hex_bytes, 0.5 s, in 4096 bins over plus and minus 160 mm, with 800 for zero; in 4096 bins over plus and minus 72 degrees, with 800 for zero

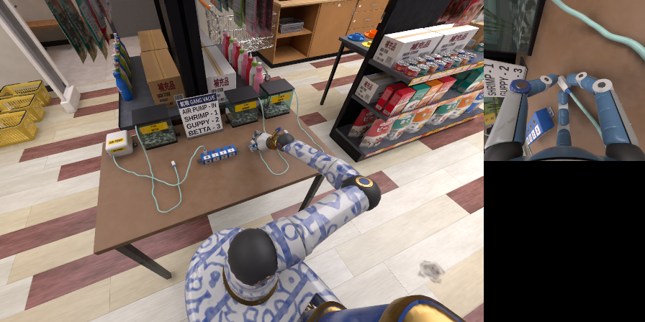R 66 703 715, -43 63 65, 20 77 -61, 21, tips 0 -21 147, 15 4 145, -18 8 147. Camera 1519, 0 77 64, 100 0 0

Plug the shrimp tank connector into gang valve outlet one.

804815828800800800EA580086E8007EB7EE7FF81B7F37F7
